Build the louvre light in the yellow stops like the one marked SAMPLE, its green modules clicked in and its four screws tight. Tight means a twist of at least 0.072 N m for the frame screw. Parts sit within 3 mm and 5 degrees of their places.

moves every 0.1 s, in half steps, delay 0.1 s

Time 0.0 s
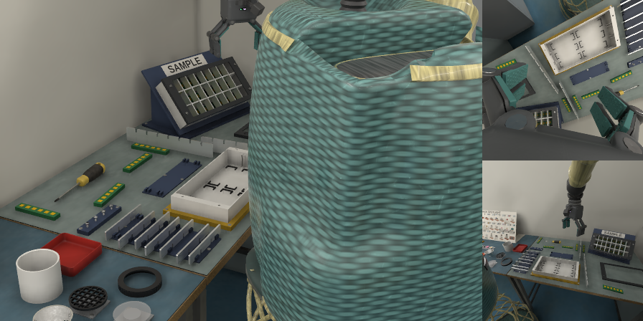C525 R500612653500600500408500460112e604499629

hold
B500500503
B499500511
B498500523
R496500498 B498500535
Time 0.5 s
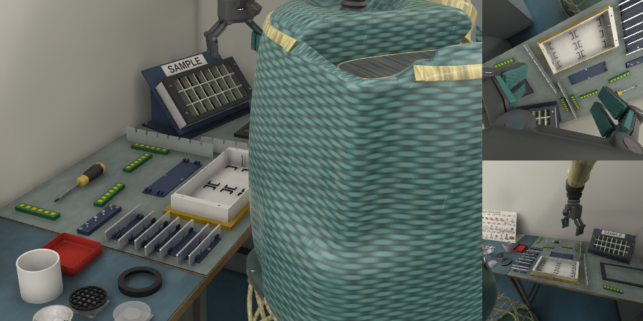C525 R495612651499600500410500457112e600499630

B497500545
R496500500 B496500553
B496500561
B496500567
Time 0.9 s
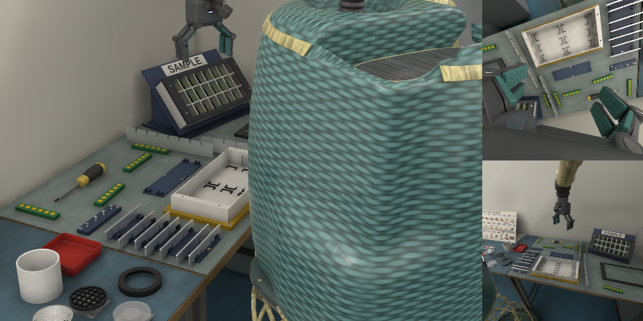C525 R472612638499600500418500443112e579499635

R496500498 B495500573
B495500576
B495500577
B495500576
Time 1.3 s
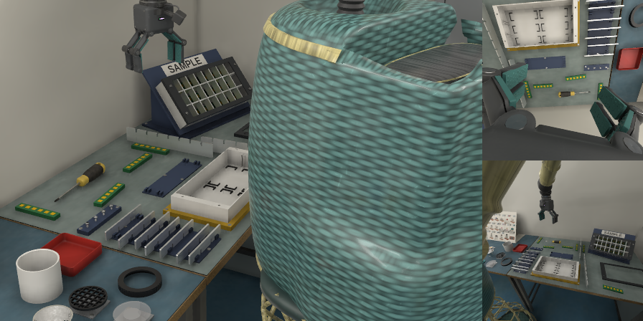C525 R444612614500600500433500426112e549499635

B495500574
B495500570
B495500564
R502500500 B496500557
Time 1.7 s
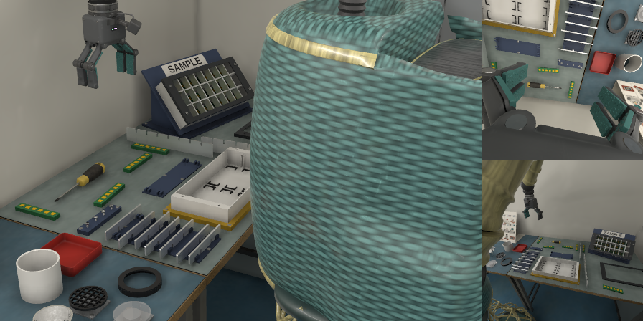C525 R424612586500600500451500413112e522499630

B497500549
B497500539
B498500528
R504498500 B499500517
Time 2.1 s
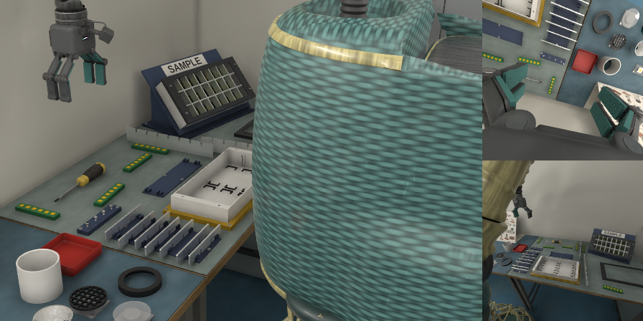C525 R414612568500600500463500407112e507499624

R503498504 B498500508
R501500504 B490500507
B477500513
B463499523
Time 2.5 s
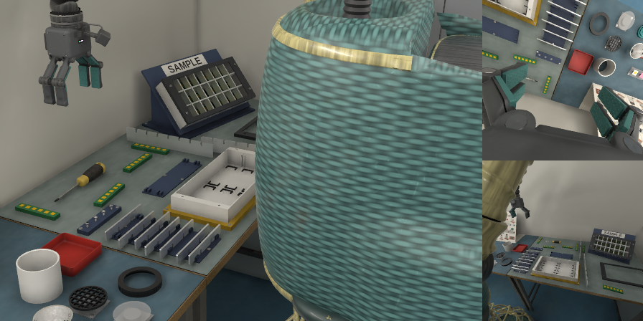C525 R417613564500600500465500406112e508499621

R505494491 B452498532
B447498534
B446498532
B450498530
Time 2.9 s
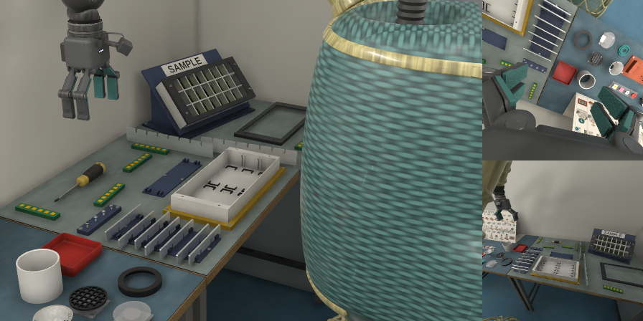C525 R433612541500600500474500403112e517499608

B460499524
B472499515
R496504503 B487500507
hold
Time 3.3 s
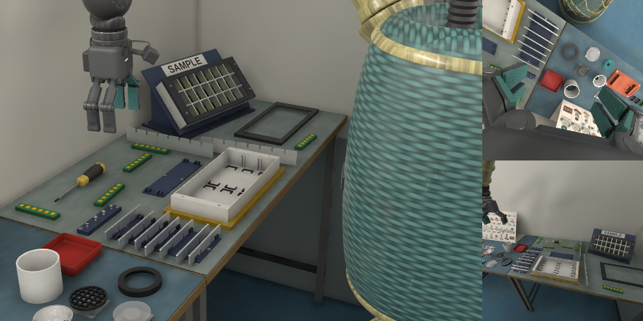C525 R443612530499600500480500402112e523499601

hold
hold
hold
hold
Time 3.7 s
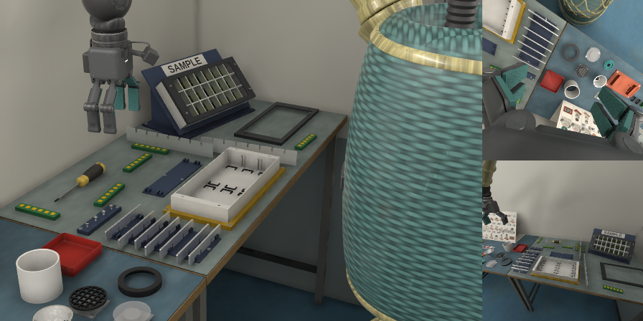C525 R443612530499600500479500402112e523499602

R498500500
hold
hold
hold
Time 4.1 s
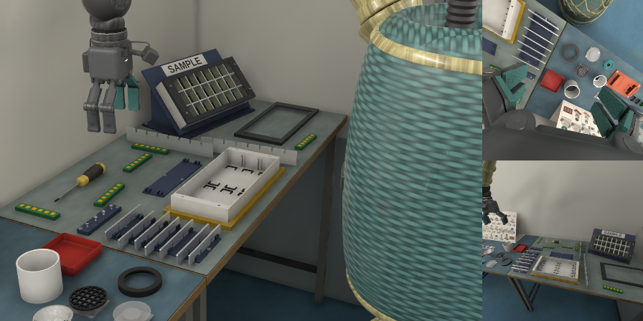C525 R443612531500600500479500402112e523499602

R500504500
R500516500e500514500
R500530500e500532500
R500542500e500542500
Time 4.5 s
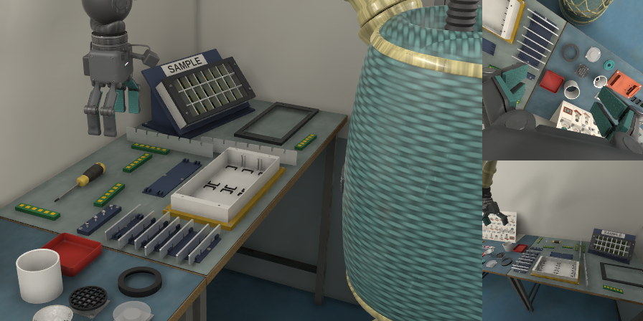C525 R443616531500600500480500402112e523502602

R500550500e496544500
R500548498e496544500
R500542498e498542500
R500538498e500540500
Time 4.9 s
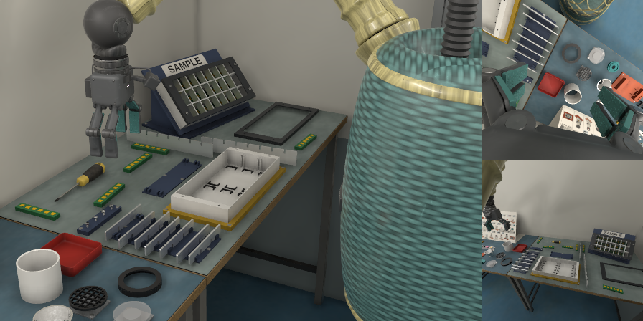C525 R443627531500600500480500402112e522512602

R500536500e502538500
R500526500e506536501
Re506520501
hold
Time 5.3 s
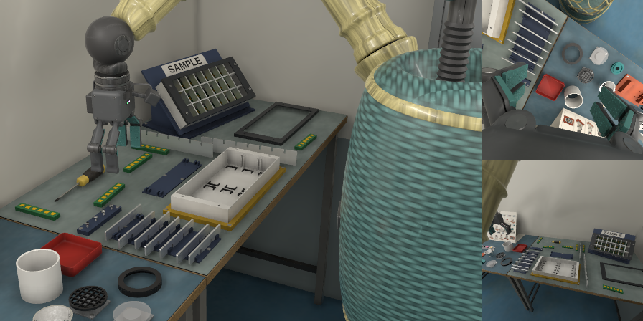C525 R442632531500600500479500402112e523519602

R500500498
hold
R500502500
hold
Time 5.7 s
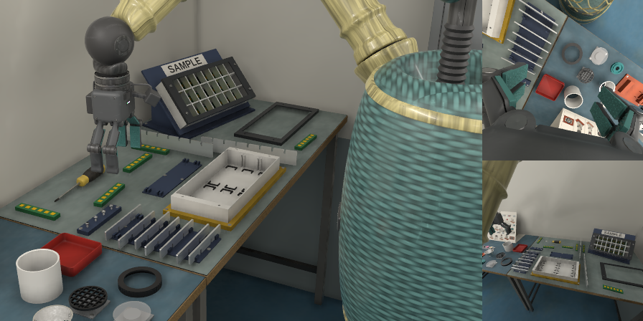C525 R442632531500600500479500402112e523519602

R498502502
R487508506501500504500
R474514513503500508500
R461520521504500513500e492500487
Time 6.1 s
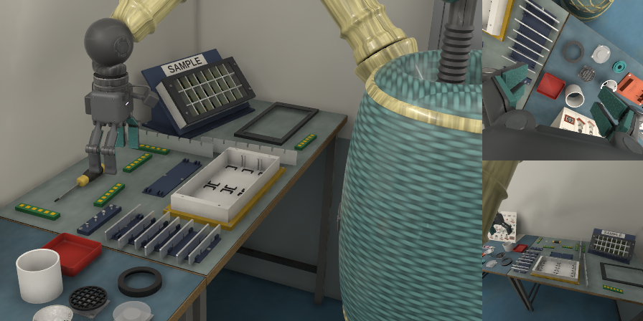C525 R440634532497600501480500402112e522519601

R448528530504498517500e490498483
R437532537505496521500e486500482
R428536547509496523500e482500480
R421538555511494526500e481500475
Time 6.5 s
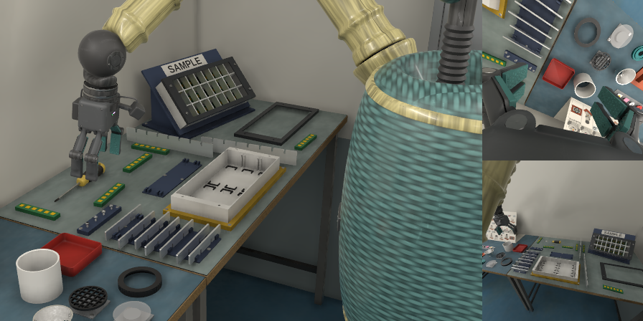C525 R424642542480598506482503402112e518520598

R414536558510490530500e479500471
R411534564512486532500e478500469
R413534570512482532500e476500465
R414532572514476530500e475502461
